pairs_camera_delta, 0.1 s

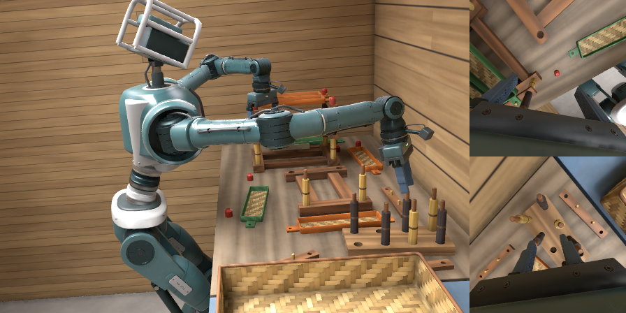R 449 74 1270, 29 94 18, -50 31 -81, 46. L 107 -122 1801, 7 94 32, -74 26 -61, 110. Base. Camera 1478, -8 -95 -31

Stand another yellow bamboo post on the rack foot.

R: position x=+7 y=+11 z=-33 rotation rx=-1.3 ry=-1.3 rz=-2.4 | L: position x=+0 y=+0 z=+0 | base forward=+0 left=+0 turn_left=+0.0
